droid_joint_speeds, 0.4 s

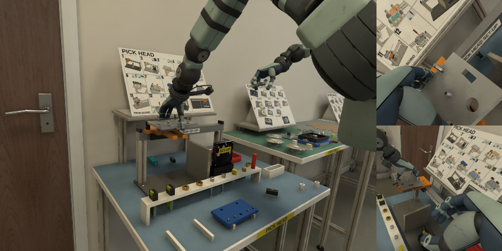R joints 155 34 8 107 -17 -35 -18, 481 -149 391, -28 50 -82, 87 50 0, 29, tips 12 18 105, 20 60 105, 5 61 105, -8 34 55. L joints 138 -6 -4 104 -7 5 6, 585 176 247, 3 -5 -100, -100 0 -3, 81, tips 13 15 101, 17 -95 101, 3 -92 104, -11 -93 101. Torso joints 777. Base. Camera -27 565 401, 79 -58 -21, -58 -81 5

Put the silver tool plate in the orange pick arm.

[0.00, 0.00, 0.00, 0.00, 0.00, 0.00, 0.00, 0.63, 0.000, 0.000, 0.000, 0.000, 0.000, 0.000, 0.000, 0.000, 0.000, 0.000, 0.000, 0.000, -0.05, 0.00, 0.00, 0.00, 0.01, 0.05, 0.00, 0.00, 0.000, 0.000, 0.000, 0.000, 0.000, 0.000, 0.000, 0.000, 0.000, 0.000, 0.000, 0.000, 0.000, 0.000, 0.000, 0.000]
